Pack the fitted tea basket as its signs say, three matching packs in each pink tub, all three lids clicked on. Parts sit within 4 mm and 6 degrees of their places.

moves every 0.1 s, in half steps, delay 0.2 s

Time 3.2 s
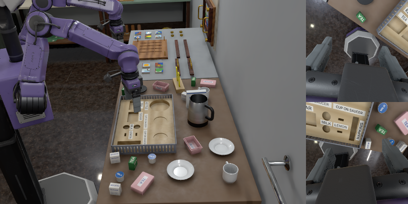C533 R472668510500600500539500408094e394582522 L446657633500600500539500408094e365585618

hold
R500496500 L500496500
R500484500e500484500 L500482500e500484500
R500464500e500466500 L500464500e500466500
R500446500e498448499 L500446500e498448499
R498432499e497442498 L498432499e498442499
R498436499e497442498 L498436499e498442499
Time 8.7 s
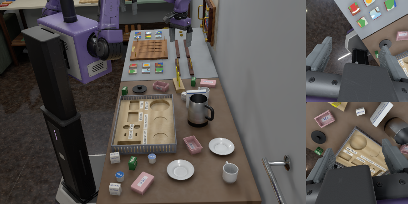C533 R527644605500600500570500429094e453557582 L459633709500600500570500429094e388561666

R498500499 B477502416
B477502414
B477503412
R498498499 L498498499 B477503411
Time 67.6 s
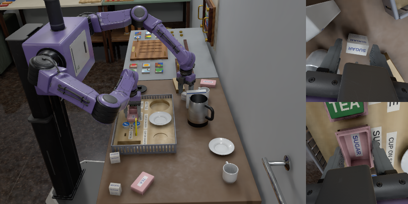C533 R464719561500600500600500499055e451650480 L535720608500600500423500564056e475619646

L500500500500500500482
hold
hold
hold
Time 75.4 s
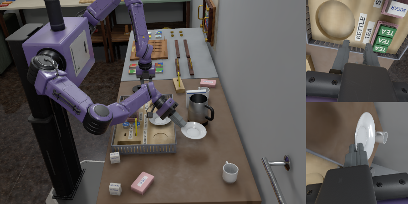C533 R523702518567559456549420467003e443656472 L485697589500600499400500497030e462579641

R385496536498532499500e431616573 L603490609501494498500
R401524532498528499500e415616579 L603488609501494498500
R427552524498522499500e421592565 L603488609501494498500
R450572517498514499500e448554539 L601490608501494498500
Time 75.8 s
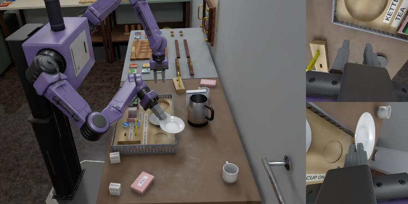C533 R501698525557560444543420458003e436671479 L501695607500600500400500494030e461584655

R473574507498508499500 L594490599500494500500
R486560503 L583492587
R496540500 L566492568501496498500
L547494550
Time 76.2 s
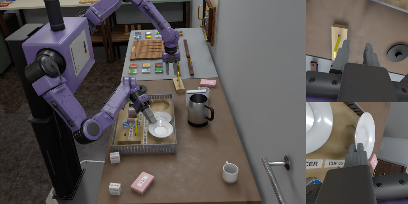C533 R491707528552559438538419455003e426682487 L518694624500600500400500491030e461591663

L527494528501498498500
L513496513
L505498503
hold
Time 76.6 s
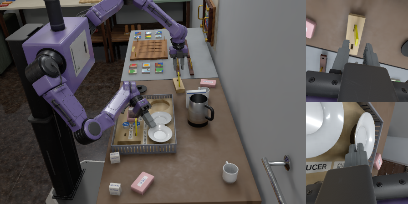C533 R491713528551559438538419455003e427682487 L527693634500600500401500489030e462594665

L500500500
hold
R500500500 L500502500
R500508500 L500510500
R503516499500498500500 L500524500
R503522499 L500542500
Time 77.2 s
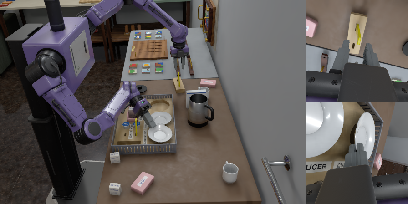C533 R491713528551559438538419455003e427682487 L528692635500600500401500489030e462595665

R503520499 L500556500
R500516500 L500552500e518530494
L500542500e514526497
L501526498e507516500
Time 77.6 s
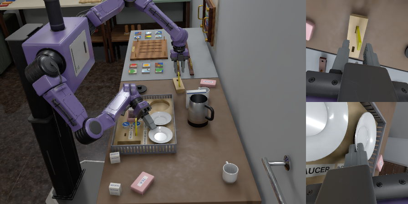C533 R491715528552558438537419456003e428680486 L528699635500600500401500489030e464597664

L501514498e503508499
Le501506503
hold
hold
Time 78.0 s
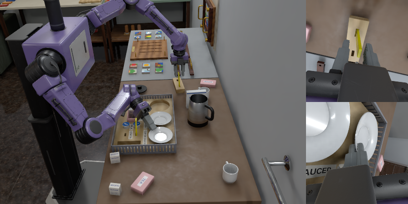C533 R491716528553558438537418456004e429680486 L528704635500600500401500489030e465600663

L500500500500500500476
hold
hold
hold
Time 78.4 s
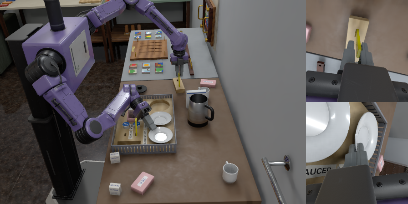C533 R491716528553558438537418456004e429680486 L528704635500600500401500489005e465601664

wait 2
R499504497502500501510 L500488500500500500496
R498502499 L500476500
R496498502505500503500 L501456498
R492490509508500507500 L499446497500500500509
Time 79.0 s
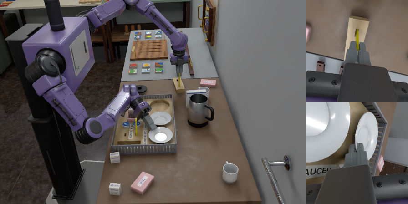C533 R491716528553558438537418456004e429680486 L528704635500600500401500489005e465601664

R486486515513500510500 L492440490
R484480518515500514500 L485440479
R486462515 L470446456502502501500
R492440509 L459452433
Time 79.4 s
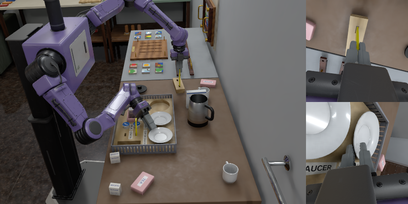C533 R490715529551562440540421453014e428681486 L528696634501600500401501489005e463596665

R497410501503498502500 L443462409502504501500
R501388491503498502500 L430468395e491456469
R498386476507498504500 L425476385499504502500e493458461
R495400457508496507500 L421480382e496462453
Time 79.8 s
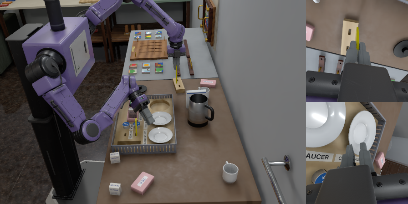C533 R489707532548567444543426449014e424684489 L522688625500600501401500490005e460589662

R493430435512494512500 L422486381499504502500e499462443
R493458423514492515500e464512497 L427490386e501470444
R494482436512494512500e476506486 L446494416500504500500e508498479
R497494463 Le514532520
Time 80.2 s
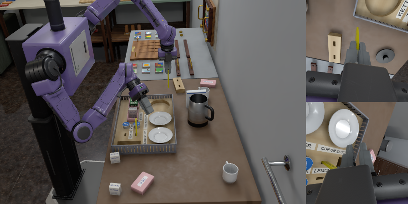C533 R488690527547572448548430446014e413692501 L509684607500600500400500492005e459582655

L489500487e518560555
Le519574565
Le517578561
R499506490502498504540 L495500490e515572544
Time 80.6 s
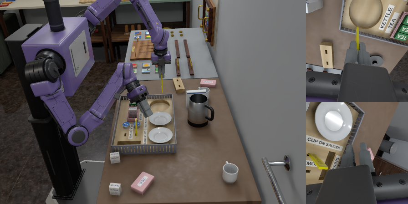C533 R487688518544577454553436444014e410692499 L502683595500600501400500493005e461584654

R495520455510494511540 L475498457500500500500e516540508
R494536421517490518540e490474384 L452496424500502500500e521510469
R490550393523486523522e493434307 L435496398e524486437
R487556378526486527500e491390268 L427498386500504500500e524480421
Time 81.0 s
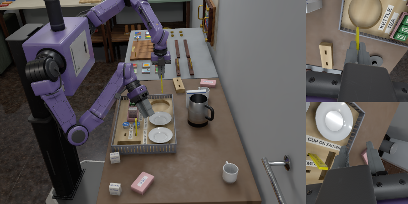C533 R488688518544577454553437444037e410692497 L502683595500600500400500493005e464596662

R484560371528486531500e477358276 L422500381e523480408
R483558370529486534500e460346310 L422500381499504502500e519482402
R483556370529484534500e452348352 L421502382497504501500e516486395
R484556369529484534500e452360389 L421504382e511490392
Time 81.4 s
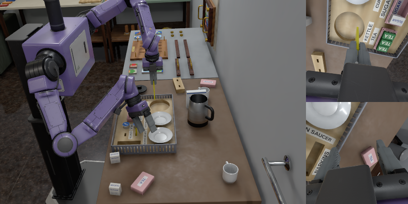C533 R486697502536587467565451442074e408679465 L492683580500600501400500495005e468593650

R485556367527484533500e461376421 L421506380500504500500e505496386
R485556370525484532500e475398445 L421510380500504500500e500502383
R485550381522486530500e490424466 L422514381e494508382
R487542398519488526500e500448481 L423518384497504501500e489514383
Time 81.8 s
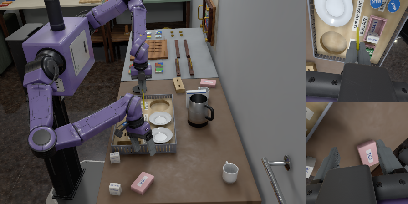C533 R483706481520597484577474442074e400656444 L479683560500600500400500496005e470591632

R489530426514492520500e505470491 L427524388e486522391
R493520449509494512500e507484497 L433532399497504501500e488536399
R496510472505496508500e505492499 L446540419e490542417
L462544440e492542437
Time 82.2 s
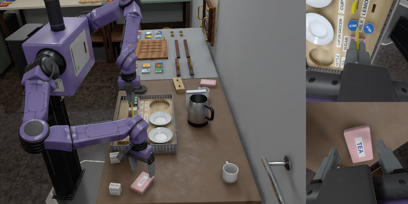C533 R481715460503600498585496447074e399645439 L465686539500600501400500499005e468593613

L478542466
L490536485
L498524496
hold
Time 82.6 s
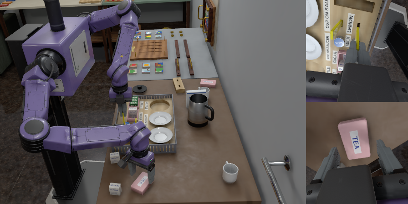C533 R480717456500600501586500448074e400644439 L457693527500600500400500500005e467599601

hold
hold
hold
R499510502 L501506503
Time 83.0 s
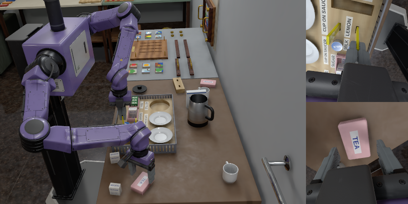C533 R480716457500600500586500448074e400644439 L457696526500600500400500500005e467601600

R498520503 L501514503498502499500
R498538503e508502502 L498524503499502497500
R498548503e512502503 L495530501500502496500
R499546502e512500503 L493530500500500496500
R499536502e508502502 L496528500499500495500
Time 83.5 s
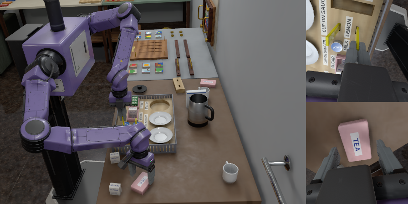C533 R480719457500600501586500448074e400645439 L457698526500600499400500501005e467602599

R500522500 L496518500
R500512500 L497510501499500497500
hold
hold
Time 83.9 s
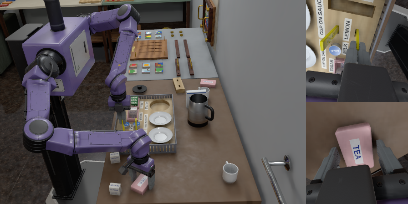C533 R480726457500600500586500448074e402645440 L456702526503600499400503501005e466603597

hold
R500500500500502500474
hold
hold
hold
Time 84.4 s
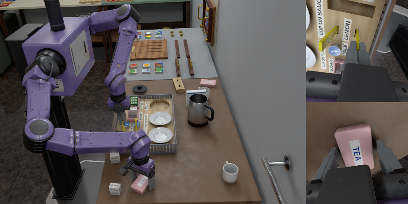C533 R480726457500600500586500448074e402645440 L456703526504600499400504501005e466603597

hold
hold
L499500502500500500522
hold
hold
